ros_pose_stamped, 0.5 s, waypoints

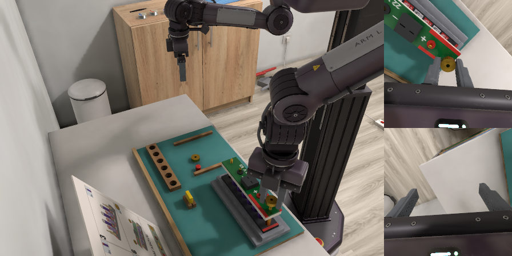R 424 -133 160, 0 0 -100, 0 100 0, 110. L 276 457 132, 0 0 -100, -81 58 0, 26. Base. Camera 487 922 717, -7 -79 -61, -99 11 -3
right_pose: {position: {x: 0.4243, y: -0.1334, z: 0.1600}, orientation: {x: 0.000, y: -1.000, z: 0.001, w: 0.001}}
right_gripper: {position: 0.1100}
left_pose: {position: {x: 0.2764, y: 0.4570, z: 0.1315}, orientation: {x: -0.456, y: 0.890, z: -0.002, w: 0.001}}
left_gripper: {position: 0.0259}
base: {forward: 0.0000, left: 0.0000, turn_left: 0.000}

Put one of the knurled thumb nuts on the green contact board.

right_pose: {position: {x: 0.4229, y: -0.1336, z: 0.1604}, orientation: {x: 0.000, y: -1.000, z: 0.001, w: 0.001}}
left_pose: {position: {x: 0.2752, y: 0.4565, z: 0.1269}, orientation: {x: -0.456, y: 0.890, z: -0.002, w: 0.002}}
left_gripper: {position: 0.0000}
base: {forward: 0.0001, left: 0.0000, turn_left: 0.000}
